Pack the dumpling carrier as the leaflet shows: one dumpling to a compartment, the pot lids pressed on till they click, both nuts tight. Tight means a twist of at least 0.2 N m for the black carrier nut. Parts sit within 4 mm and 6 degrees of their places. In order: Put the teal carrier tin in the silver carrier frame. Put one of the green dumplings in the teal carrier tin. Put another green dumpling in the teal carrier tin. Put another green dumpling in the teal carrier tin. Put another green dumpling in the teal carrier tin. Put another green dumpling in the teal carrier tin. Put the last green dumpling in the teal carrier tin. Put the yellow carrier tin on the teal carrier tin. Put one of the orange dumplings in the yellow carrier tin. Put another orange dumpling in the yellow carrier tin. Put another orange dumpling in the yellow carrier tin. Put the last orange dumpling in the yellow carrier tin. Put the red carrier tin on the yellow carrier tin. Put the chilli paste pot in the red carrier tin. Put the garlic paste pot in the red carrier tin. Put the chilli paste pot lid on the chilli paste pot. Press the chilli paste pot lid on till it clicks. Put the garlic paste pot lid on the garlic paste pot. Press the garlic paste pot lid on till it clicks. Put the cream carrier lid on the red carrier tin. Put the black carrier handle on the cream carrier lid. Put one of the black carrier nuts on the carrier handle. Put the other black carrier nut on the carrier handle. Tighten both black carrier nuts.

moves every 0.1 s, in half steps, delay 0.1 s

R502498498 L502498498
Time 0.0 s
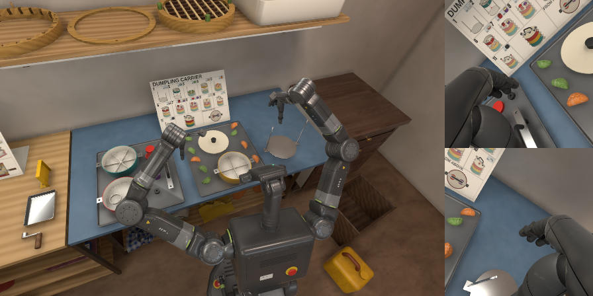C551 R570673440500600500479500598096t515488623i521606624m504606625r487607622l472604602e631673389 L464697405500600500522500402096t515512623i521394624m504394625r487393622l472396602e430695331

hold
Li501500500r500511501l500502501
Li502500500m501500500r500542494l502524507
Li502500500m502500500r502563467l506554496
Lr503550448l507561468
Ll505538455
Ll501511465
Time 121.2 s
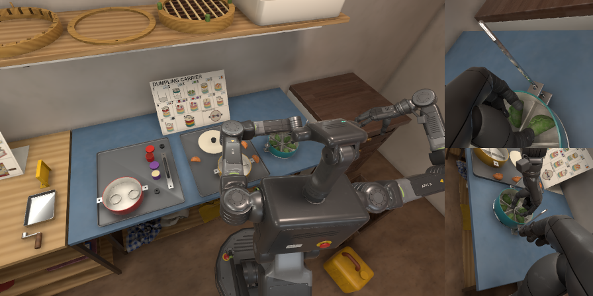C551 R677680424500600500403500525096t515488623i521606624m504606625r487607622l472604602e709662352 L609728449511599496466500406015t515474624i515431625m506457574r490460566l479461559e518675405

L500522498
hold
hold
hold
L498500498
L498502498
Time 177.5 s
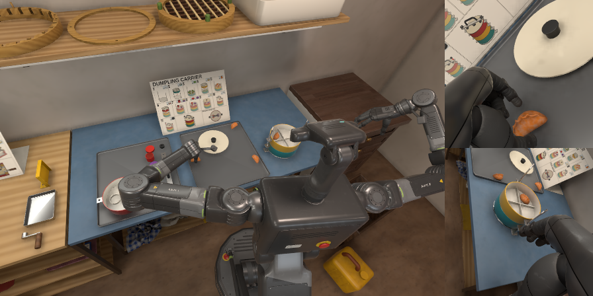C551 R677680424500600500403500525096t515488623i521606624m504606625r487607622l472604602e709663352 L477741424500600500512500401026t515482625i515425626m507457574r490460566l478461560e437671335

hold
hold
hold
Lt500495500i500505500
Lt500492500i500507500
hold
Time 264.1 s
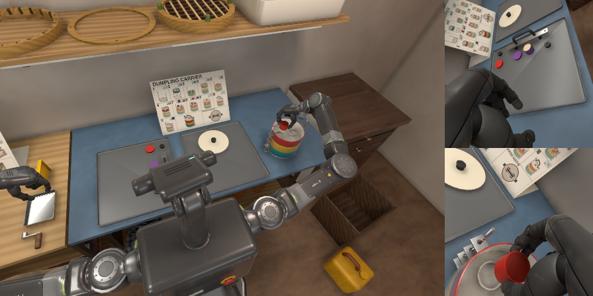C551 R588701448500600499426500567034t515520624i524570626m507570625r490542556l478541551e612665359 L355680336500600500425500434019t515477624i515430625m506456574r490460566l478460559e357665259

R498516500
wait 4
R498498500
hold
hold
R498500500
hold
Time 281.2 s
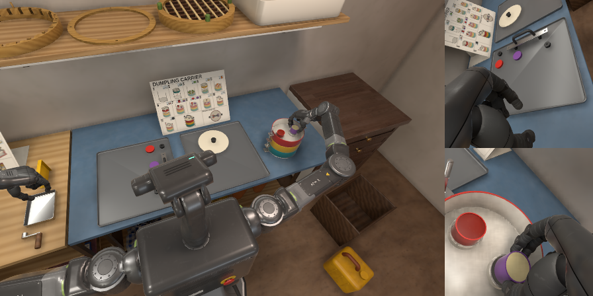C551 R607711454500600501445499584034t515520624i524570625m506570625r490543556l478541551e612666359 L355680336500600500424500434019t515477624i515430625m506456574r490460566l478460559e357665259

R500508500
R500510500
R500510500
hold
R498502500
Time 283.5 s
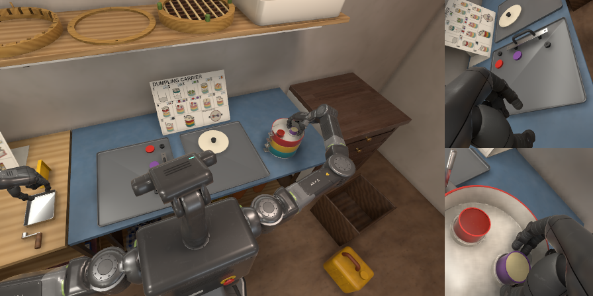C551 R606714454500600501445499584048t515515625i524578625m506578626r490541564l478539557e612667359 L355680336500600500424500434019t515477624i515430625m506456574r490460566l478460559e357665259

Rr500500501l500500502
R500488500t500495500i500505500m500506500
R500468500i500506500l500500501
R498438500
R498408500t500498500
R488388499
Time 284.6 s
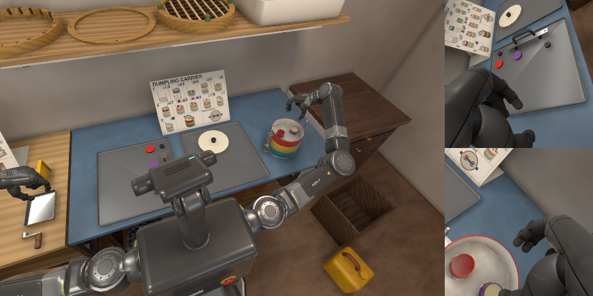C551 R595684453500600501445499584060t515509625i524584625m506584626r490540566l478539559e610662362 L355680336500600500424500434019t515477624i515430625m506456574r490460566l478460559e357665259

R350534491e497502508
R350538489500496502500e491498517
R350536489500496502500e480496531
R350538489500496500500e473496538
R348536489500496500500
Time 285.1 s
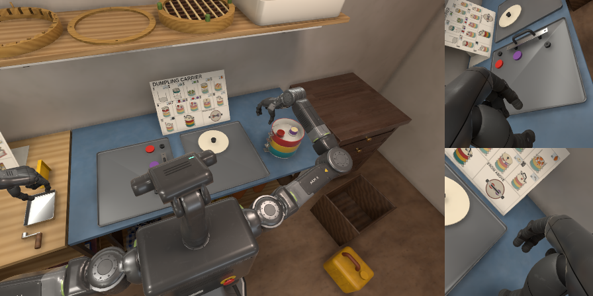C551 R559692450500600501442500582060t515509625i524584625m506584626r490540566l478539559e608663365 L355680336500600500424500434019t515477624i515430625m506456574r490460566l478460559e357665259

R350536489500496500500
R352538489500496502500
R354536489500496502500
R355536487500496502500e429494561
R353536487500496500500e415494564
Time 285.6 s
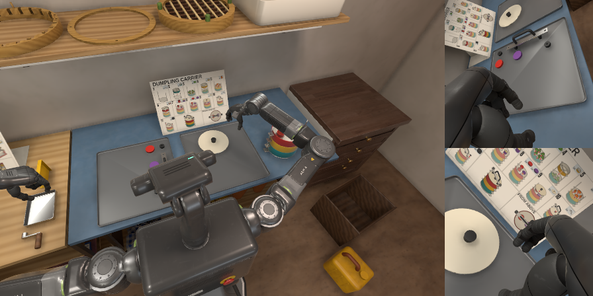C551 R522701448500600500440500580060t515509625i524584625m506584626r490540566l478539559e596662378 L355680336500600500424500434019t515477624i515430625m506456574r490460566l478460559e357665259

R354536489500496500500e407496561
R354536489500496500500e402504557
R356536489502496502500e396506551
R354534489502496502500
R355534487502496500500
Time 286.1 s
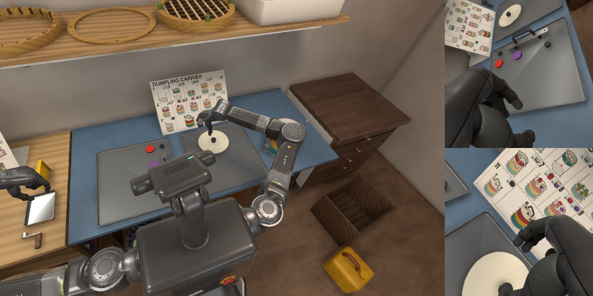C551 R485710445500600500437500578060t515509625i524584625m506584626r490540566l478539559e572662393 L354680336500600500425500434019t515477624i515430625m506456574r490460566l478460559e357665259

R353536487500496500500
R357536487500496500500e366516518
R354536489502496502500e361516508
R356534489502496502500e358518496
R358534490502496502500e353526483
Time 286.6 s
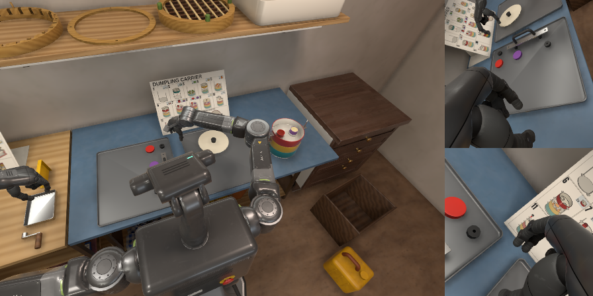C551 R449720442501600500434501575060t515509625i524584625m506584626r490540566l478539559e540666399 L354680336500600500424500434019t515477624i515430625m506456574r490460566l478460559e357665259

R372528491e364526472
R394524490502498500500e384524463
R432514495e418516470
R472506498
R498500502502500502500
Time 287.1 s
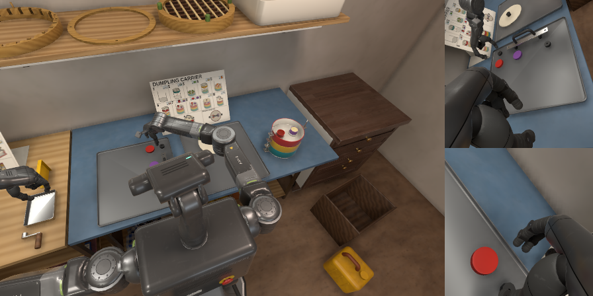C551 R419727439501600500432501574060t515509625i524584625m506584626r490540566l478539559e510671393 L354680336500600500424500434019t515477624i515430625m506456574r490460566l478460559e357665259

hold
hold
hold
hold
hold
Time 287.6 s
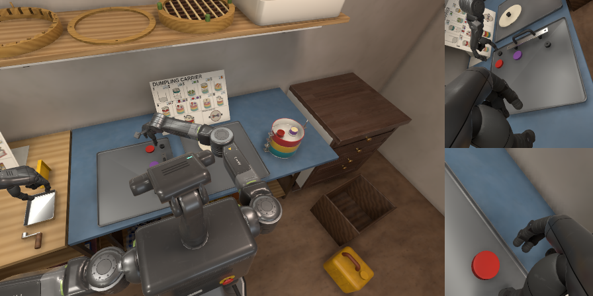C551 R419727440500600500432500574060t515509625i524584625m506584626r490540566l478539559e509672392 L355680336500600500424500434019t515477624i515430625m506456574r490460566l478460559e357665259

R504496498
hold
hold
hold
R490518493
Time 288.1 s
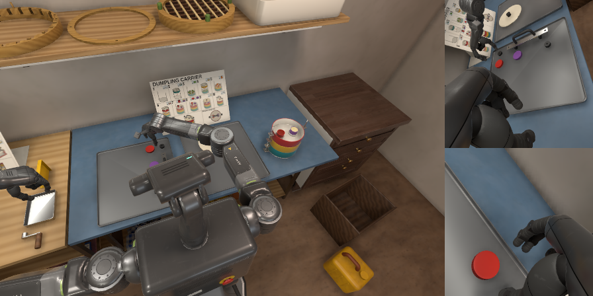C551 R419727440500600500432500574060t515509625i524584625m506584626r490540566l478539559e509672393 L354680336500600500424500434019t515477624i515430625m506456574r490460566l478460559e357665259

R477540488
R475560486
R480562493
R492552495
R498538498
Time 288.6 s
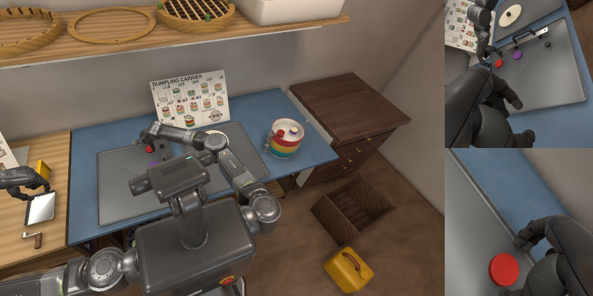C551 R414739438500600500432500574060t515509625i524584625m506584626r490540566l478539559e504678389 L354680336500600500425500434019t515477624i515430625m506456574r490460566l478460559e357665259

R504518500
R504506498
hold
R502498498
hold
hold
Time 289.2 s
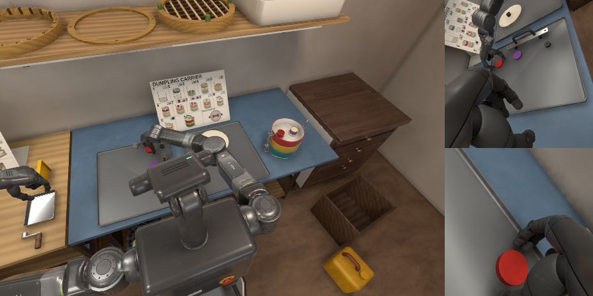C551 R414743438500600500432500574060t515509625i524584625m506584626r490540566l478539559e502681388 L354680336500600500424500434019t515477624i515430625m506456574r490460566l478460559e357665259

Rt500505500i500495500m500495500
hold
Ri500495500m500495500
Rt500504500i500495500m500494500
Rt500504500i500495500m500494500
Rt500504500i500495500m500494500
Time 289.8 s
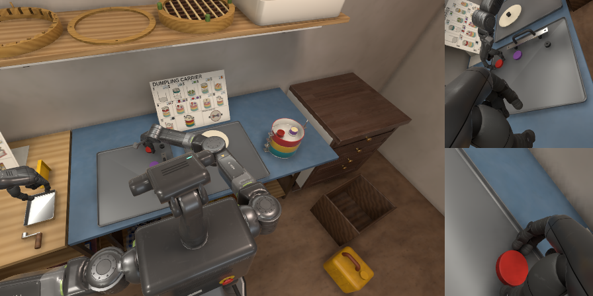C551 R414743438500600500432500574049t515514625i524578625m506578626r490540566l478539559e502681388 L354680336500600500424500434019t515477624i515430625m506456574r490460566l478460559e357665259

Rt500504500i500495500m500494500
Rt500500499i500499500m500499500
Rt500506499i499498500m500497499r500500499
Rt501513498i499496499m500495498r500500497l501500498
Rt501516498i499494499m500493498
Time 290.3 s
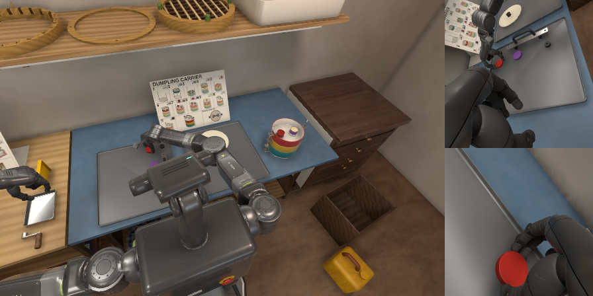C551 R414743438500600500432500574043t515516624i524574626m506573626r490540566l478539559e502681388 L354680336500600500424500434019t515477624i515430625m506456574r490460566l478460559e357665259

Ri499493499m500493498r500500497l501501497
Rt501515498i499492499m500492498r500500497
Rr500500497l500500498
Rr500500497l500500498
hold
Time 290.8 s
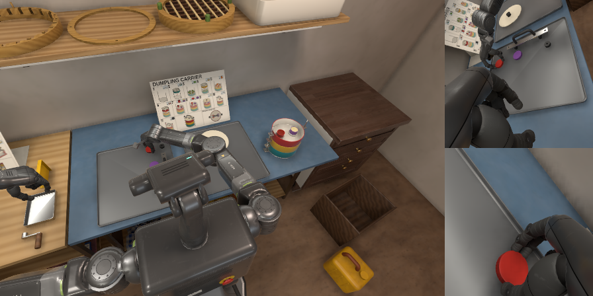C551 R414743438500600500432500574040t515518624i524573626m506573626r490540561l479540556e502681388 L354680336500600500424500434019t515477624i515430625m506456574r490460566l478460559e357665259

Rr500501497l500501498
hold
Rl500501498
Rr499501498l500501498
R504498498
hold
Rt500515497r500502499
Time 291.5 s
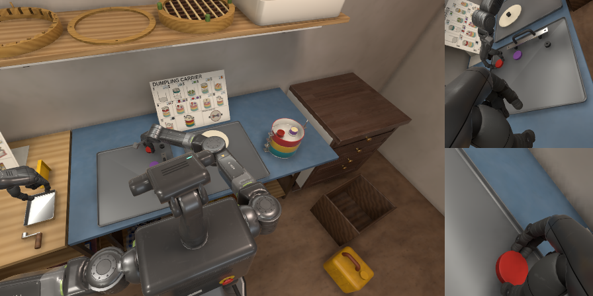C551 R414743438500600500432500574040t515518624i523573626m506573626r490542556l478541551e502681388 L354680336500600500424500434019t515477624i515430625m506456574r490460566l478460559e357665259

hold
hold
R502474498
R506446498e505466510
R524412500
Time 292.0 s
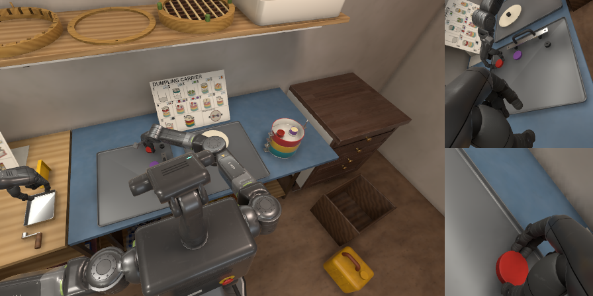C551 R414742438500600500432500574040t515518624i523573626m506573626r490543556l478542551e503680388 L354680336500600500424500434019t515477624i515430625m506456574r490460566l478460559e357665259

R550398502
R592410505500498500500
R624436505e627458541
R646456507e644468533
R650462507498498500500e643474518
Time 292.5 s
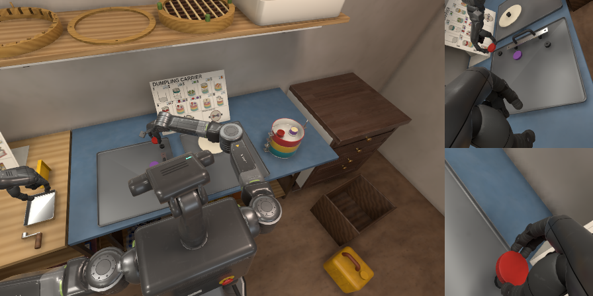C551 R429722439500600501432499573040t514518624i523573626m506573626r490543556l478542551e522668397 L354680336500600500424500434019t515477624i515430625m506456574r490460566l478460559e357665259

R648464507e640480504
R648466507498498500500
R648466505
R650466507498498500500
R650466507e621488463
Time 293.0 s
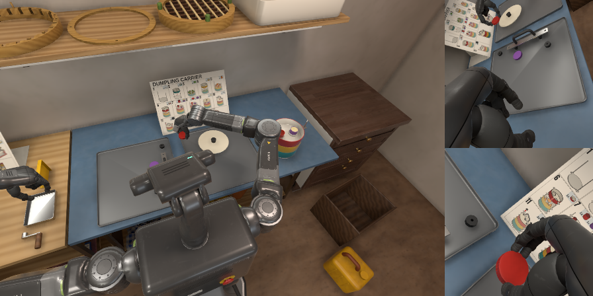C551 R464714441499600501431499572040t514518624i523573626m506573626r490543556l478542551e557664397 L354680336500600500425500434019t515477624i515430625m506456574r490460566l478460559e357665259

R650466507498496498500
R648468507
R648466509t502515498
R648468507500498500500
R650466507
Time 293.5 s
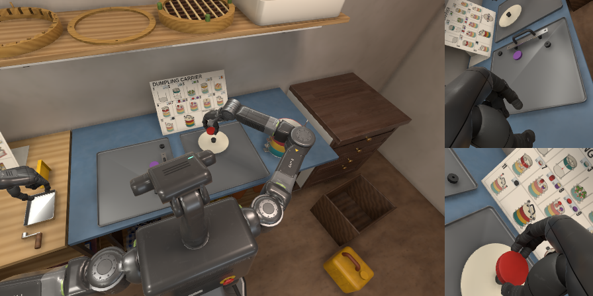C551 R500706443500600500430500571040t515518624i523573626m506573626r490543556l478542551e585663386 L354680336500600500425500434019t515477624i515430625m506456574r490460566l478460559e357665259

R648466507e575498435
R646466507498498500500e563496438
R646466507
R646468507500498500500
R646468509500498500500
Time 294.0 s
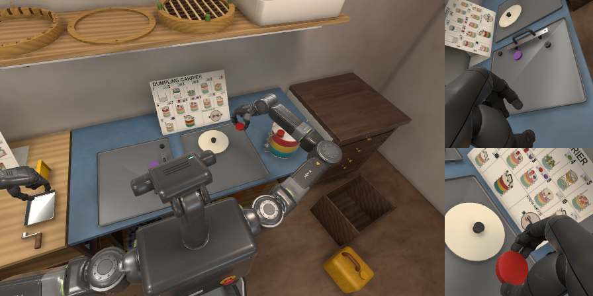C551 R536698444500600500428499570040t515518624i523573626m506573626r490543556l478542551e604663370 L355680336500600500424500434019t515477624i515430625m506456574r490460566l478460559e357665259

R646466509
R644466509500498498500
R642470506500498498500
R634492506
R618520507
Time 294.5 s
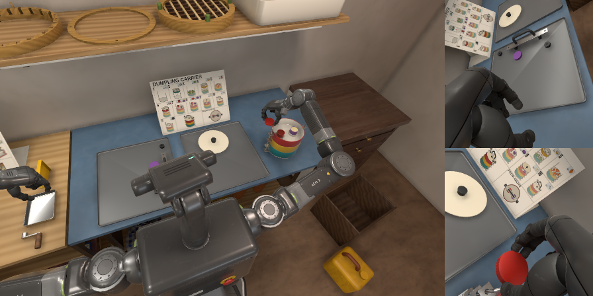C551 R571690447500600501427499569040t515518624i523573626m506573626r490543556l478542551e611664361 L355680336500600500424500434019t515477624i515430625m506456574r490460566l478460559e357665259

R576550506
R534562502
R506546500
R498518500500498500500
hold
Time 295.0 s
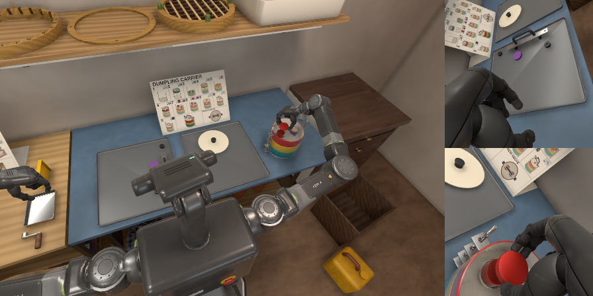C551 R588700447500600500427500568040t515518624i523573626m506573626r490543556l478542551e612666358 L355680336500600500425500434019t515477624i515430625m506456574r490460566l478460559e357665259

hold
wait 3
R496500502
hold
hold
hold
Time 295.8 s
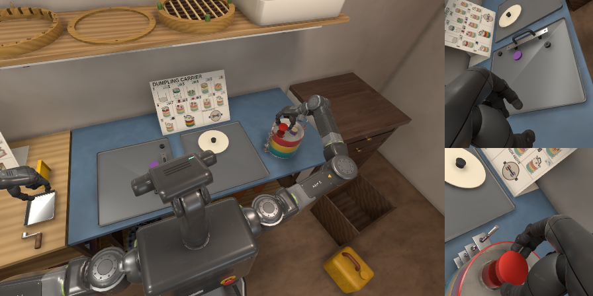C551 R587701448500600500426499568040t515518624i523573626m506573626r490543556l478542551e612666358 L355680336500600500424500434019t515477624i515430625m506456574r490460566l478460559e357665259

hold
R500500500
R500502502
R500506502t500515497i500493498
R498510500
R500512500
R500512500
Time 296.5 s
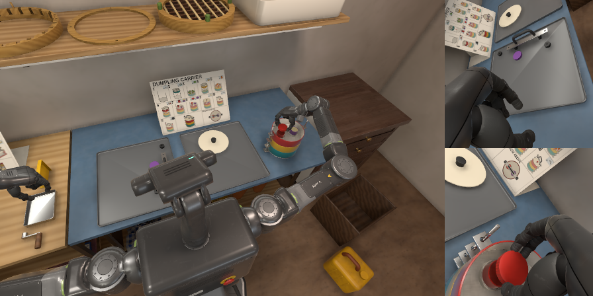C551 R587702448500600500426499568040t515518624i524573625m506573626r490543556l478542551e612666358 L355680336500600500424500434019t515477624i515430625m506456574r490460566l478460559e357665259

R500510500
R498510500
R500510500
R500512500
R500512500
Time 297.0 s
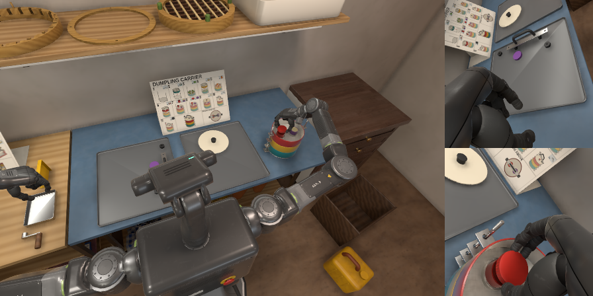C551 R587705448500600500426499568040t514518624i524573625m506573626r490543556l478542551e612666358 L355680336500600500424500434019t515477624i515430625m506456574r490460566l478460559e357665259

R498512498
R500510500
R500510500
R500510500
R498512500t502515498m499492498
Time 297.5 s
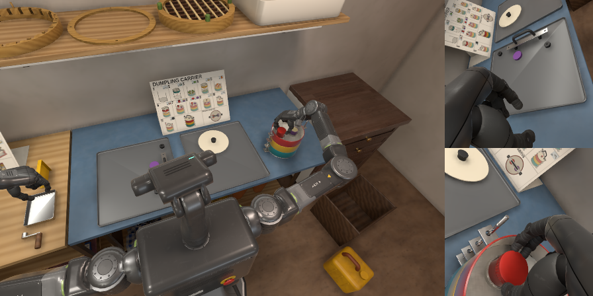C551 R588708448500600500426499568040t514518624i524573625m506573626r490543556l478542551e613667357 L355680336500600500424500434019t515477624i515430625m506456574r490460566l478460559e357665259

R500512500
R500510500
R500508500
hold
hold
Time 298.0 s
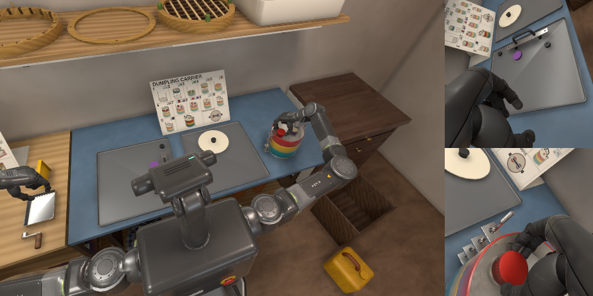C551 R587711448500600500426499568040t515517624i524573625m506572626r490543556l478542551e613667357 L355680336500600500424500434019t515477624i515430625m506456574r490460566l478460559e357665259

Rt501512498i499494499m500494498
Rt500505500i500498500m500498500
Rt500499500i500501500m500501500
Rt500499500i500501500m500501500
Rt500498500i500502500m500502500
Rt500498500i500502500m500502500
Rt500495500i500505500m500506500r500499501l500500501
Rt500497500i500505500m500507500r500498504
Ri499504500r500499503l501498505
Rm501502499r500498506l500499503
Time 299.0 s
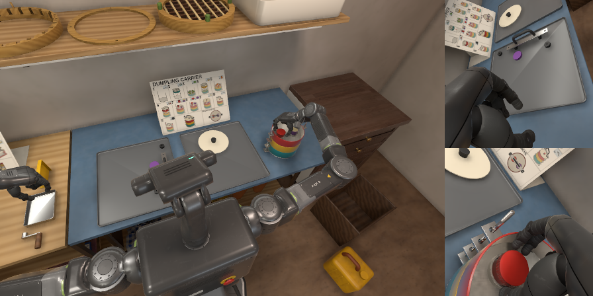C551 R588711448500600500426499568053t515512625i525580625m506581626r490542558l478541552e613667357 L355680336500600500424500434019t515477624i515430625m506456574r490460566l478460559e357665259

Rr500499504l501497504
Ri500501500r500500504l501498503
Rt500501500r500500502l501499503
Rr500500502
Rr500500502
Rr500500502l500500501
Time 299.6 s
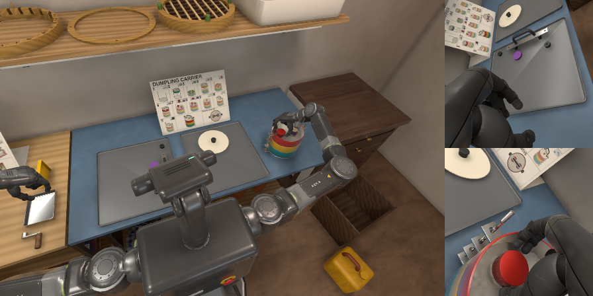C551 R588711448500600500426499568054t515512625i524581625m507581625r490541565l479539558e613667357 L355680336500600500424500434019t515477624i515430625m506456574r490460566l478460559e357665259

R498494500
R498486498
R498478498
R500476498
R500480498
R500488498
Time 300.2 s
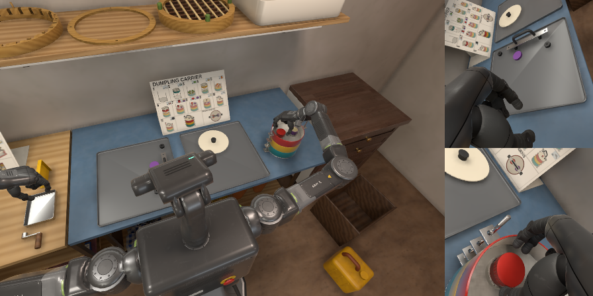C551 R587708448500600501426499568054t515512625i524581625m507581625r490541566l479538559e613667357 L355680336500600500424500434019t515477624i515430625m506456574r490460566l478460559e357665259

hold
hold
hold
Rt500505500i500495500m500495500
Rt500510500i500489500m500490500
R500500502t500512500i500488500m500488500
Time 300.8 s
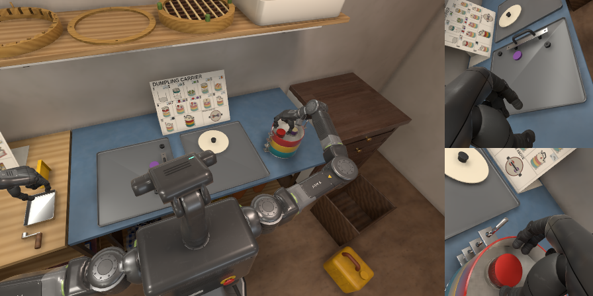C551 R588707447500600500426499568049t515515625i524578625m507579625r490541566l479538559e613667357 L355680336500600500424500434019t515477624i515430625m506456574r490460566l478460559e357665259

Rt500511500i500488500m500488500
Rt500502499i500499500m500499500l500501500
Rt501510498i499495499m500496499r500500499l500501499
Rt500503500i500496500m500496500r500499500l500500501
Ri500496500m500496500
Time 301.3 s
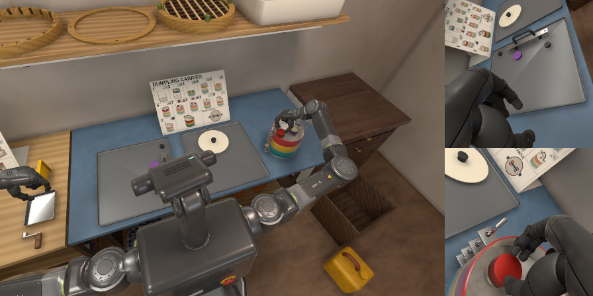C551 R588707448500600500426499568023t516529624i523566625m507567625r490541566l478539559e613667357 L355680336500600500424500434019t515477624i515430625m506456574r490460566l478460559e357665259

Rt499500500i500501500m500499500l501500501
Rt501512496i499495498m499495498r500501498l501501498
Rt500502500i500499500m500499500r500501500l500500499
Rt501507498i500496499m500496499r500500499l500500499
Rt501511497i499494499m500494498r500500497l500500497
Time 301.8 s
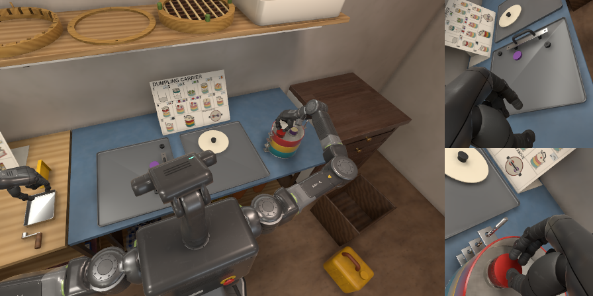C551 R588707448500600500426499568012t516535623i523562624m506562624r490541565l479539559e613667357 L355680336500600500424500434019t515477624i515430625m506456574r490460566l478460559e357665259

Rt500498501i500502501m500501501r500500501l500500501
Rt499492503m500504502
Rr500500502l500500502
R498502500t499495501r500500501
R498506500
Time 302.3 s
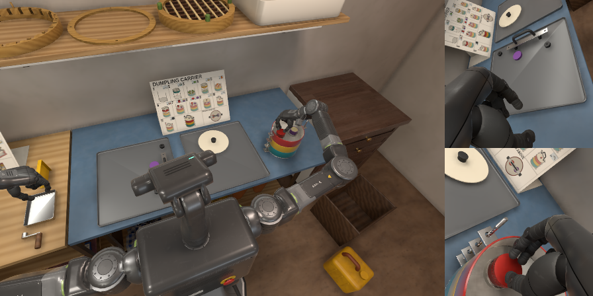C551 R588707448500600500426499568016t515532624i523563625m506563625r490540566l478539559e613667357 L355680336500600500424500434019t515477624i515430625m506456574r490460566l478460559e357665259

R500508498
R500508498
R500508500
R500510500
R500514500i501500500
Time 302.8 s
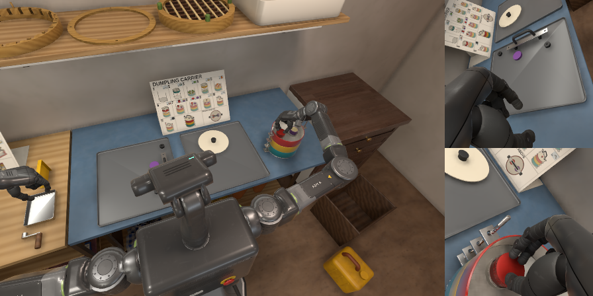C551 R587708447500600501427499568018t515531624i523563625m506563625r490540566l478539559e613667357 L355680336500600500424500434019t515477624i515430625m506456574r490460566l478460559e357665259

R500518500
R500520500
R500524502
R502502502t501500500
hold
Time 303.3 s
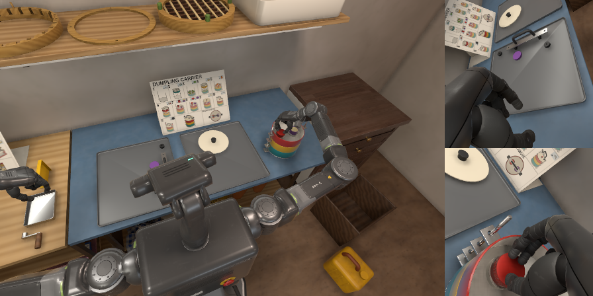C551 R587708447499600501427499568018t514530624i524563625m506563625r490540566l478539559e613667357 L355680336500600500424500434019t515477624i515430625m506456574r490460566l478460559e357665259

hold
hold
hold
Rt499500501i499500500
R500492500t499494501i499506500m500506500
R500474500t499487500i500512500m500511500
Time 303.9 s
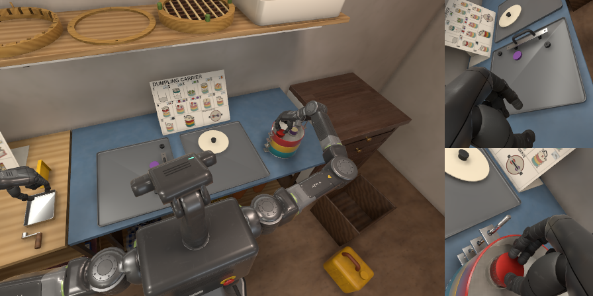C551 R588708447500600500426499568018t515530624i524564625m506564625r490540566l478539559e613667357 L355680336500600500425500434019t515477624i515430625m506456574r490460566l478460559e357665259

R482454499t500481499i500516500m500516500
R451446490t500484499i500515500m500515500
R411460481m500510500
R380486473500502500500t500496500
R358508470
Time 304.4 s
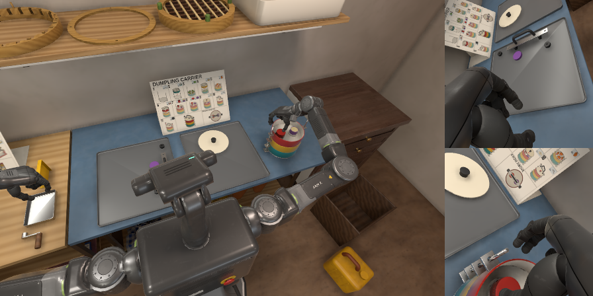C551 R576699445500600501427499568059t515510624i523583625m506583625r490540566l478539559e613666357 L355679336500600500424500434019t515477624i515430625m506456574r490460566l478460559e357665259

R350518469500502500500
R348518469500502500500
R348520469e475496542
R352518469500502502500e464496552
R350518467500502502500
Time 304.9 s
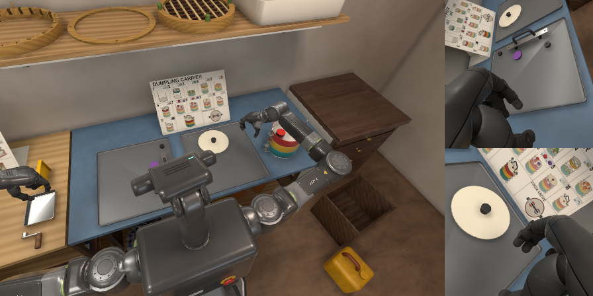C551 R540704437500600500428500569060t515509624i523584625m506584625r490540566l478539559e609667362 L355680336500600500424500434019t515477624i515430625m506456574r490460566l478460559e357665259

R352520467500504500500
R352518467
R352518469
R352518469500502502500e412500574
R350520467500502502500e394498574
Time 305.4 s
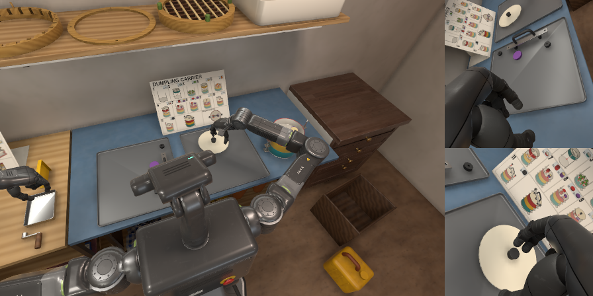C551 R504709430501600501429500571060t515509624i523584625m506584625r490540566l478539559e595667379 L355680336500600500424500434019t515477624i515430625m506456574r490460566l478460559e357665259

R352518467e383500570
R352518467500504500500e373506563
R352518467e368508552
R354518467e363508540
R356520467500502502500e360508528
